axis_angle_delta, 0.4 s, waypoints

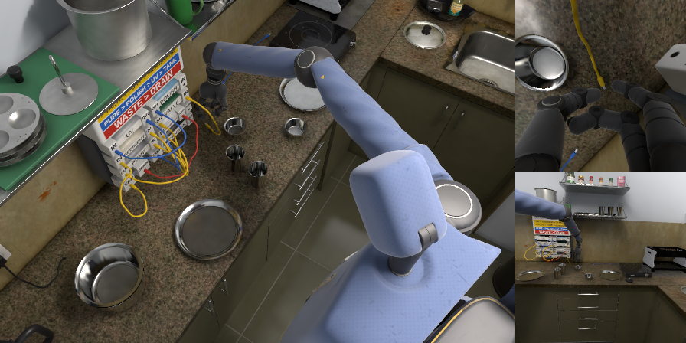R 1057 -296 87, 7 17 -98, 59 79 18, 0, tips 0 -10 169, 15 29 178, -15 -25 119. Base. Camera 9 381 1502, 41 -37 -83, -67 -75 0

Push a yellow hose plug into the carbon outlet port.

position: 0.4 0.2 -3.7; rotation: -0.38 -0.69 0.61 3.7; thumb: 0.0 0.1 -0.1; index: 0.0 0.0 0.0; middle: 0.0 -0.1 0.0
base: 0.0 0.0 0.0
